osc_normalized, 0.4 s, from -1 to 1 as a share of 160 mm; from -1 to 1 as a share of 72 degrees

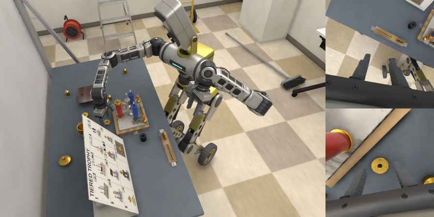R 534 -180 31, 0 0 -100, 87 50 0, 61. L 334 287 293, 28 -9 -95, -29 -96 0, 42. Base. Camera 943 733 1106, -47 -49 -73, -69 72 -4

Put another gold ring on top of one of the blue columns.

[0.003, 0.001, -0.108, 0.000, 0.000, 0.000, -0.10, 0.000, 0.000, 0.000, 0.000, 0.000, 0.000, 0.24, 0.000, 0.000, 0.000]
